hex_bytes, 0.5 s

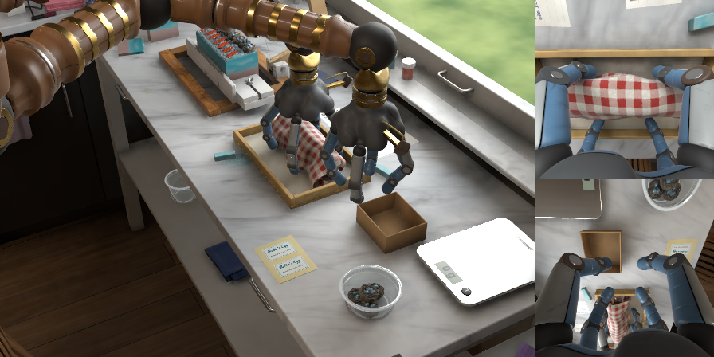R 152 831 1073, -1 100 0, -94 -1 33, 68, tips 0 -44 179, 44 0 179, 0 43 179, -44 0 179. L 49 932 1334, 0 100 0, 94 0 -33, 132, tips 0 76 179, 77 0 179, 0 -76 179, -76 0 179. Base. Camera 965, -2 61 80, 100 4 0

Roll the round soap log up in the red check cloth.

800800800800800800A79800800800800800800800800800800800800796796758800800800538800800800800800800800800800800800800800800800
